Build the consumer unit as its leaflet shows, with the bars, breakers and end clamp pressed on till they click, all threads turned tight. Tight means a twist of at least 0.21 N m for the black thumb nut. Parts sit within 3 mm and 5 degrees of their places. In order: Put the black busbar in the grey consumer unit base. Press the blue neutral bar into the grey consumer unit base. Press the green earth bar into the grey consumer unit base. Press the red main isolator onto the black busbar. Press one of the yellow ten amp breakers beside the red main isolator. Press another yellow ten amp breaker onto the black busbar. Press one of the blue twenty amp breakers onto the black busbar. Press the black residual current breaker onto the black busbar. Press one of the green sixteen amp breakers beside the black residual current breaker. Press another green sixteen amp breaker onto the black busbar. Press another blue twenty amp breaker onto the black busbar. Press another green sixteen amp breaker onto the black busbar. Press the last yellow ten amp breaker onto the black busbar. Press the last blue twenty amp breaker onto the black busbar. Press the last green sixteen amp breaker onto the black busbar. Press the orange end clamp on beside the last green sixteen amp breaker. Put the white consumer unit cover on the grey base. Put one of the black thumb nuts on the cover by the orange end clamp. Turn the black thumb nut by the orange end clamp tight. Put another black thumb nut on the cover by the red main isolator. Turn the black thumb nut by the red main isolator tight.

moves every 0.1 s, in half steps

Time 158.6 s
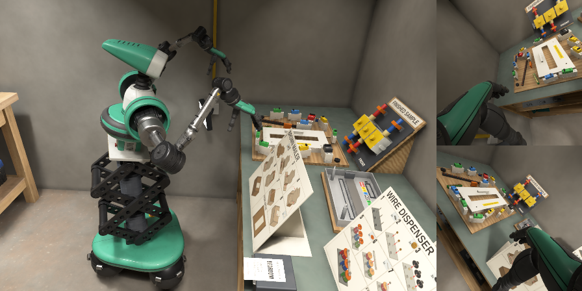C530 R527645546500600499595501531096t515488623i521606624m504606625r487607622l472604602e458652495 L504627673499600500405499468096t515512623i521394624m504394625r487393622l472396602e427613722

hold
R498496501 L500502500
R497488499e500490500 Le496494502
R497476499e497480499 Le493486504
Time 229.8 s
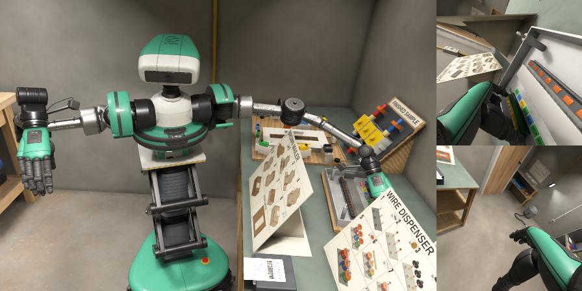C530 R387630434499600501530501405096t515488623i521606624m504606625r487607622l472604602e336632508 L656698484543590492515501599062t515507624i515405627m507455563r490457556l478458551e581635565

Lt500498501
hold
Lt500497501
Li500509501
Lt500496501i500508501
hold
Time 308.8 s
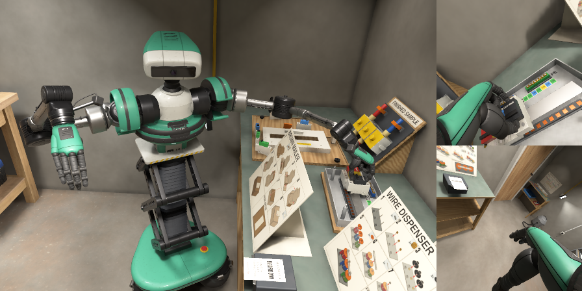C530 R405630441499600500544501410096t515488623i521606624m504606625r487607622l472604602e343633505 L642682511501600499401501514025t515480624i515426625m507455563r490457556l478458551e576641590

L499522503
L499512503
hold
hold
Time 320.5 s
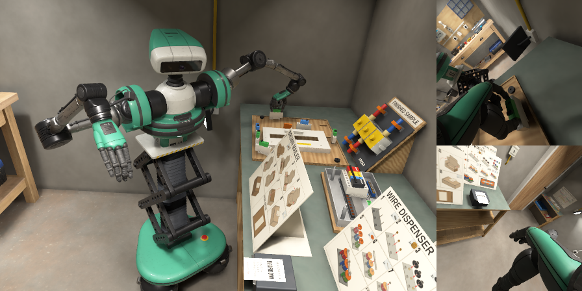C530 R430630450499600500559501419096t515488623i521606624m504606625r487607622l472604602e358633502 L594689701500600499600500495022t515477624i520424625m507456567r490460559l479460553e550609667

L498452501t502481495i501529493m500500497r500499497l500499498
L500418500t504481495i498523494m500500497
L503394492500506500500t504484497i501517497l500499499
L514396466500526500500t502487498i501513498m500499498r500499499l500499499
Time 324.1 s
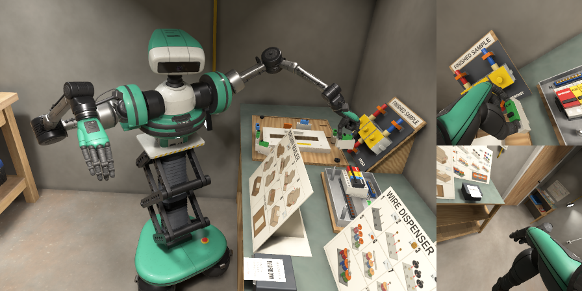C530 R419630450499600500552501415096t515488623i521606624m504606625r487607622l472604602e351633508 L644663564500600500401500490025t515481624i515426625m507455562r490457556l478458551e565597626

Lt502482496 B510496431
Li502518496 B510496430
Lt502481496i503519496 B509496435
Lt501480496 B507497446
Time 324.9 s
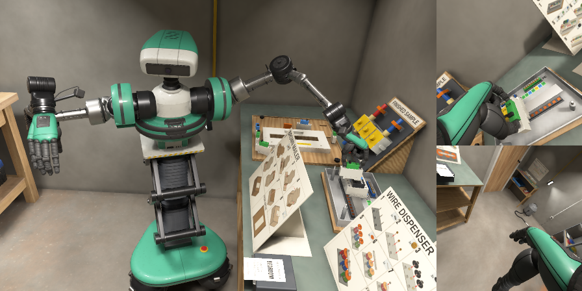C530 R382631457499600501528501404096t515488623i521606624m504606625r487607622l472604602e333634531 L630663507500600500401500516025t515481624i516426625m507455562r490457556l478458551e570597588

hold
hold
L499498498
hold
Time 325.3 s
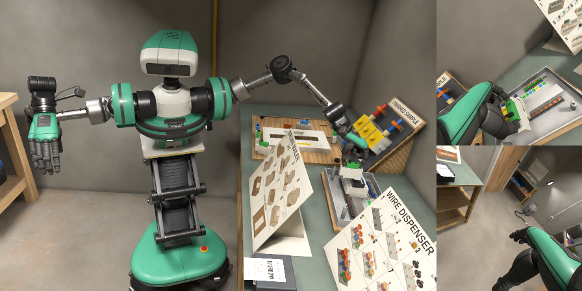C530 R382630457499600501528501404096t515488623i521606624m504606625r487607622l472604602e333634531 L630663507500600500401500516025t515481624i516426625m507455562r490457556l478458551e570597588

hold
hold
L521504492
L540512482502498499500t501482496i501519495
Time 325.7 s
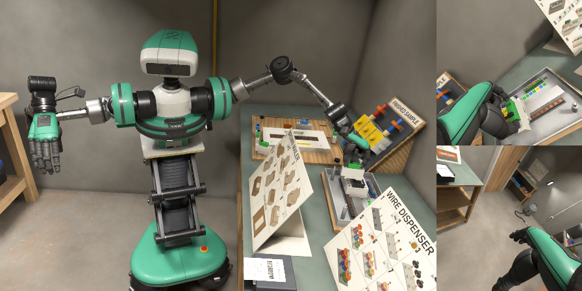C530 R382630457499600500528501404096t515488623i521606624m504606625r487607622l472604602e333633531 L632663506500600500401500516025t515481624i516426625m507455562r490457556l478458551e570598587

L552532478
L550552479502496499500
L533570490
L513576498
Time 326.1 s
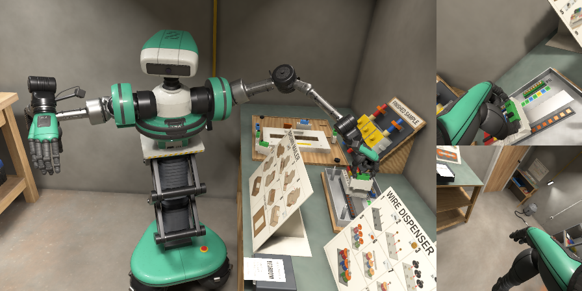C530 R383630457499600501528501404096t515488623i521606624m504606625r487607622l472604602e333634531 L640673503500600502401499514025t515481624i514427625m507455562r490457556l478458551e572603577

L503566505
L501550506
L500534504
L499524503
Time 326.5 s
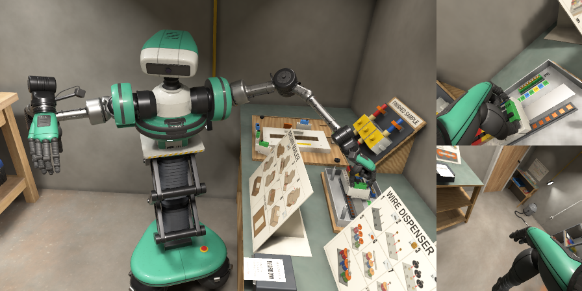C530 R382630457499600501528501404096t515488623i521606624m504606625r487607622l472604602e333633531 L640684503500600501401500514025t515481624i514427625m507455562r490457556l478458551e573607575

Lt501480496
hold
hold
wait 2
L500516500
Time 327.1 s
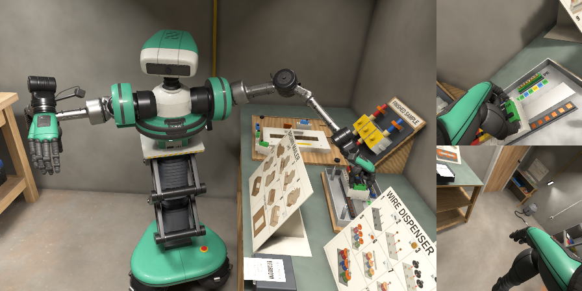C530 R382630457499600501528501404096t515488623i521606624m504606625r487607622l472604602e333633531 L640685503500600501401500515025t515481624i515427625m507455562r490457556l478458551e573607575

L500532500
L499540503
L502550504t502478495i503521495
L505550504t503474493i504526493
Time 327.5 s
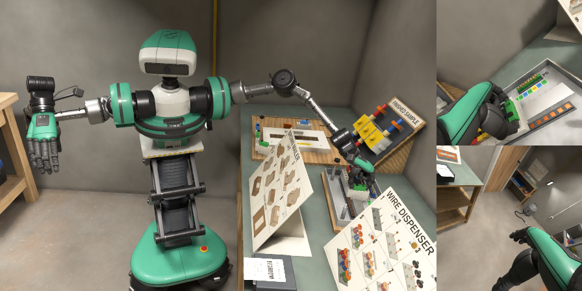C530 R381630458500600500528500404096t515488623i521606624m504606625r487607622l472604602e333633531 L640686503501600500401501515025t514480624i514426625m507455562r490457556l478458551e573608574

L505544504t504470491i505530491
L505522504t504469491i506531490
L505498504t504468491i506532490
L504492503t503469491
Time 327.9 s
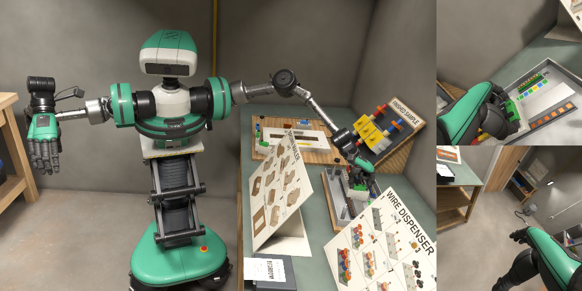C530 R382631458500600501528501404096t515488623i521606624m504606625r487607622l472604602e333634531 L640686503501600501401501514024t516480624i516427625m507455562r490457556l478458551e573608575

L500492500t501469491i501529491
Lt501471492i500525493
Lt500475494i500522494
Lt501483497i502516497
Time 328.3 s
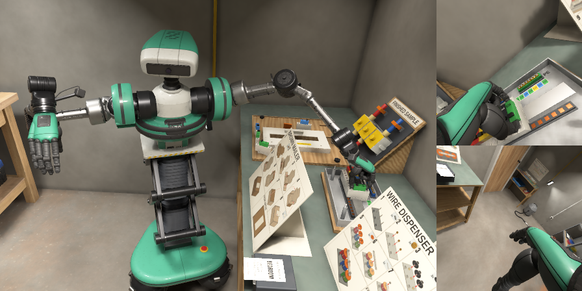C530 R382630457499600501528501404096t515488623i521606624m504606625r487607622l472604602e333633531 L640686503500600502401500514025t515481624i515427625m507455562r490457556l478458551e573608575

Lt501494499i501506499
Lt501500500i501500500
Lt500501500i500499500
Lt500501500i500499500
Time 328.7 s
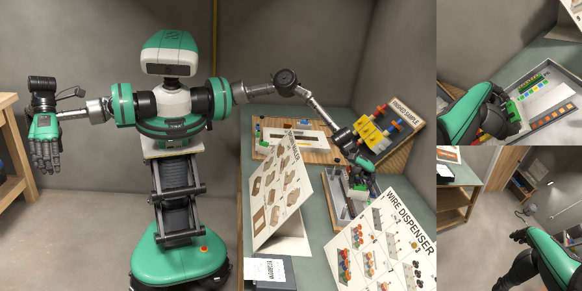C530 R382630457499600501528501404096t515488623i521606624m504606625r487607622l472604602e333633531 L641685504500600501401500514028t516483625i516425626m507455562r490457556l478458551e573608576

Lt500502500i500498500
Lt500506500i500495500m500501502r500501501l500501501
Lt500507500i500491500m500501506r501503503
Lt500505500i500494500r500502506l501502505
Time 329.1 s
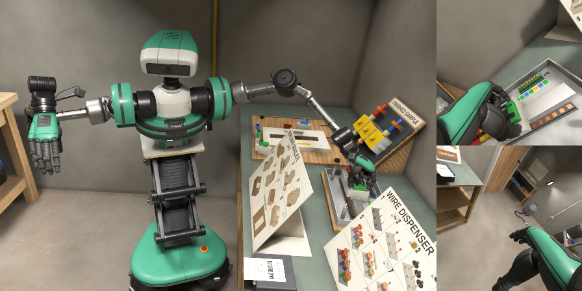C530 R382630457499600501528501404096t515488623i521606624m504606625r487607622l472604602e333633531 L640685504500600501401500514037t515489625i516418626m507456566r490460558l478459552e573607576

Lt500502500m500500506l501501503
Lm500500506l500501503
Li499500500r500500502l500501504
L500496500t499499500m500500503r500500502
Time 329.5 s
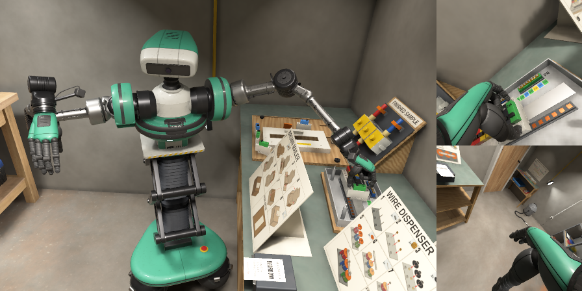C530 R382630457499600501528501404096t515488623i521606624m504606625r487607622l472604602e333633531 L640685504500600501401500514039t516490625i515417626m507456573r490460563l478461557e573607576

L500478500r500500502l501500503
L496450502500502500500t500499500r500500502l501500502e495478512
L484418508500512500500r500500502e494466537
L470394515500522500500m500500501
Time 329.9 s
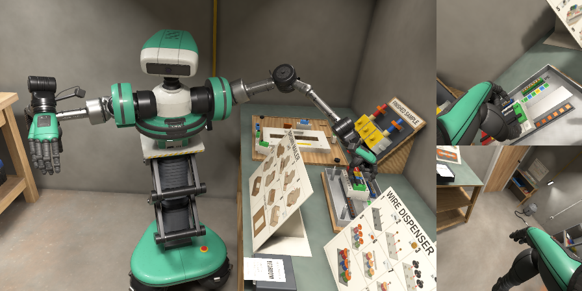C530 R382630457499600501528501404096t515488623i521606624m504606625r487607622l472604602e333634531 L639673504500600501402500519038t515489625i515417626m507456574r490460565l479461560e572603579

L457384522500532500500r500500501
L448382526500538500500
L434394534500550500500e495498601
L421410538501560502500e495514604
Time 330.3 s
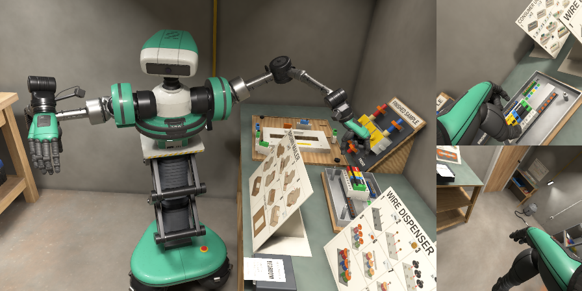C530 R382630457499600501528501404096t515488623i521606624m504606625r487607622l472604602e333634531 L627651510501600501412501547038t515489625i515417626m507456574r490460566l479461560e571600598

L411426541501568502500e490520599
L406438544500570500500e485524590
L400450546500574500500e482524583
L395458549502580499500e480526575
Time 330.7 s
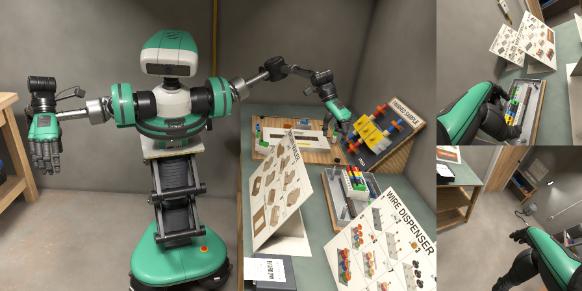C530 R382630457499600501528501404096t515488623i521606624m504606625r487607622l472604602e333633531 L611640518501600500439501579038t515489625i515417626m507456574r490460566l479461560e569604617

L391464551503584501500e480526566
L390472554501584502500
L390478554501584502500
L390484554501586502500
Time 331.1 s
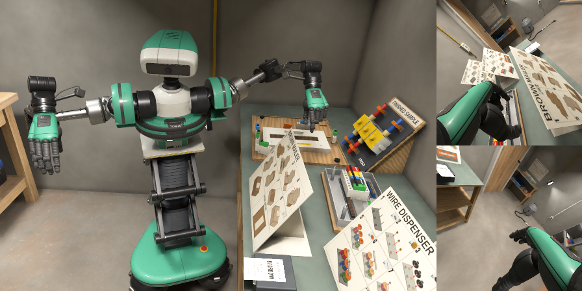C530 R382630457499600501528501404096t515488623i521606624m504606625r487607622l472604602e333634531 L586633530502600500500500600038t515489625i515417626m507456574r490460566l479461560e565610629

L389490552503586501500
L389494552503584501500
L389498552501584502500
L394498552501582502500
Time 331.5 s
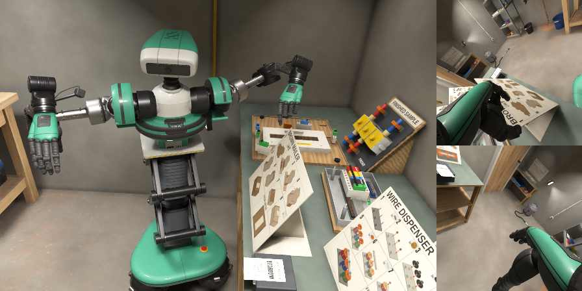C530 R382630457499600501528501404096t515488623i521606624m504606625r487607622l472604602e333634531 L564632540501600499555500583038t515489625i515417626m507456574r490460566l479461560e564616634

L411500545501570502500
L432500535504554503500
L458500519504532503500
L481500507501514502500
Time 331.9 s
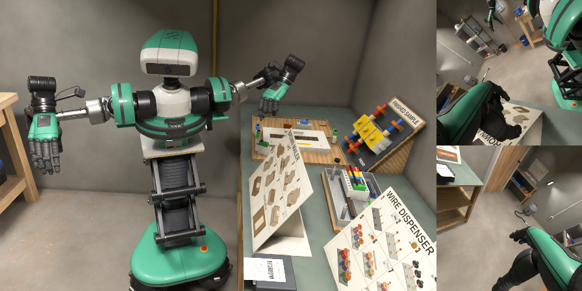C530 R382630457499600501528501404096t515488623i521606624m504606625r487607622l472604602e333634531 L552632546501600500579500562038t515489625i515417626m507456574r490460566l479461560e565619633

L496500502501504502500
hold
hold
B500500503
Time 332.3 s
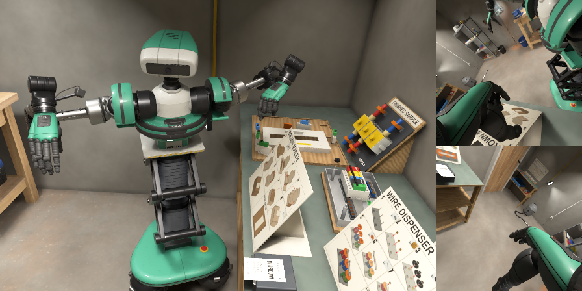C530 R382630457499600501528501404096t515488623i521606624m504606625r487607622l472604602e333634531 L552632546500600500579500561038t515489625i515417626m507456574r490460566l479461560e565619633

B500500512
B500500526
B500500539
B500500551
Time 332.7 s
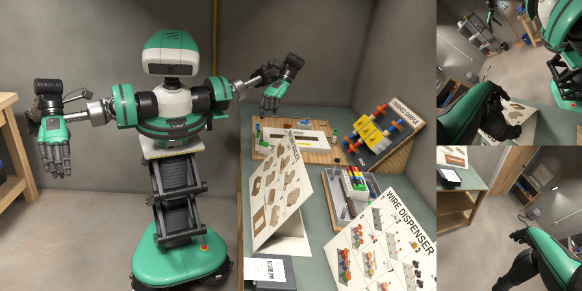C530 R393630452499600501536501407096t515488623i521606624m504606625r487607622l472604602e336634524 L555632555500600500574500567038t515489625i515417626m507456574r490460566l479461560e562619640

B500500561
B500500569
B500500575
B500500580
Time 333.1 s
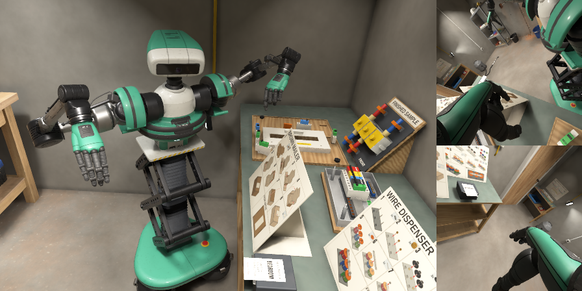C530 R417630445499600500551501414096t515488623i521606624m504606625r487607622l472604602e350634504 L559632573500600500562500579038t515489625i515417626m507456574r490460566l479461560e551619660

B501500582
B501500582
B500501579
B500501574
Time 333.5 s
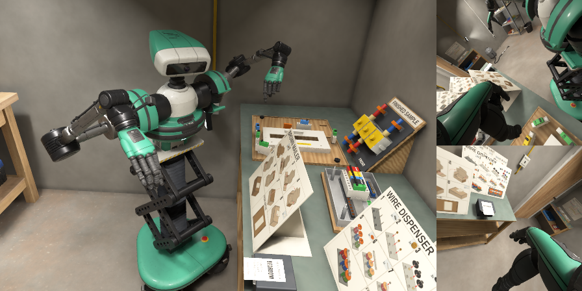C530 R455631441499600500571501430096t515488623i521606624m504606625r487607622l472604602e373633483 L559632601500600500540500592038t515489625i515417626m507456574r490460566l479461560e531619681

B500500566
B500500557
B500500547
B500500535
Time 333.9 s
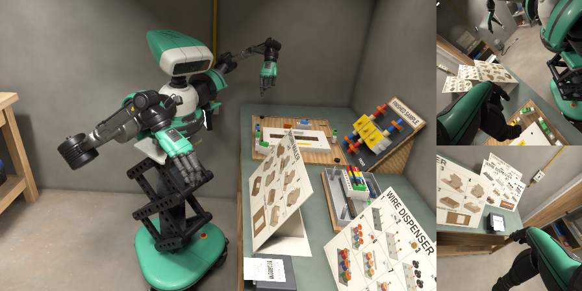C530 R477630444499600500581501442096t515488623i521606624m504606625r487607622l472604602e391633472 L556632618500600500525500597038t515489625i515417626m507456574r490460566l479461560e515619694

L500500500 B500500522
hold
hold
hold
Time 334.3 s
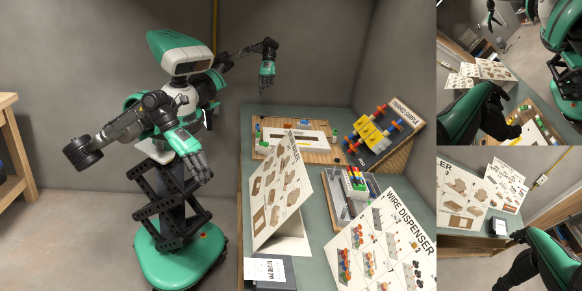C530 R481630445499600500583501444096t515488623i521606624m504606625r487607622l472604602e396633470 L555632621500600500522500597038t515489625i515417626m507456574r490460566l479461560e510619696

hold
hold
hold
L499524503
L500554504
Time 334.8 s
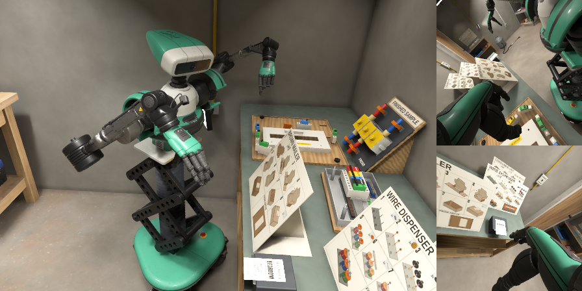C530 R481630444499600500583501444096t515488623i521606624m504606625r487607622l472604602e396634470 L555633621500600500523500597038t515489625i515417626m507456574r490460566l479461560e510619697

L500588504
L502608504499498498500
L501622502
L501626502
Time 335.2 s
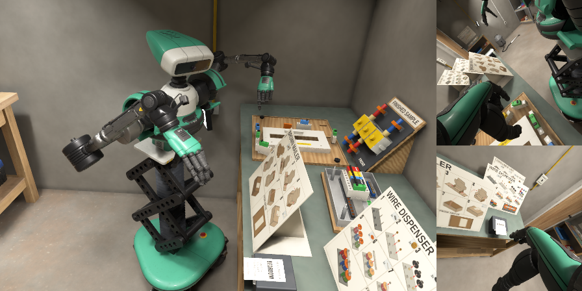C530 R481630444499600500583501444096t515488623i521606624m504606625r487607622l472604602e396634470 L555651622500600500522500598038t515489625i515417626m507456574r490460566l479461560e502619698

L500624500
L502616499
L502594499
L500566500
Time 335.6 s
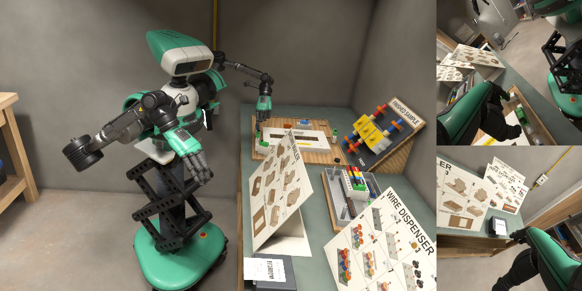C530 R481630444499600500583501444096t515488623i521606624m504606625r487607622l472604602e396634470 L555678622500600500522500598038t515489625i515417626m507456574r490460566l479461560e501618698

L500532500
L500510500
hold
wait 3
L500498500
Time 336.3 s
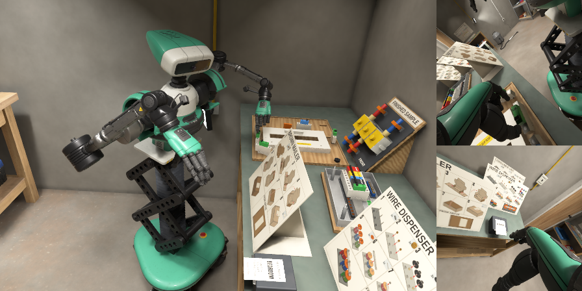C530 R481630444499600500583501444096t515488623i521606624m504606625r487607622l472604602e396634470 L555682622501600500522500598038t515489625i515417626m507456574r490460566l479461560e502618698

hold
L500498500
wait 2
L502518499500498500500
L505534497501496502500
L504544498
